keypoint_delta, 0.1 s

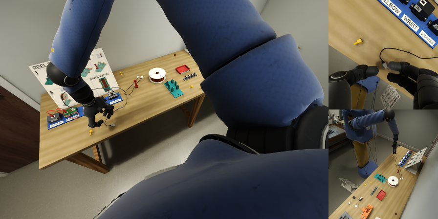R -349 621 366, -3 100 8, 46 -5 89, 20, tips 0 -22 159, 15 20 160, -15 21 160. Base. Camera 1559, 0 82 57, 100 0 0

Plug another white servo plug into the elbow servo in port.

R497510496521502498492497515t500500500i500500500m500500500 B500500500
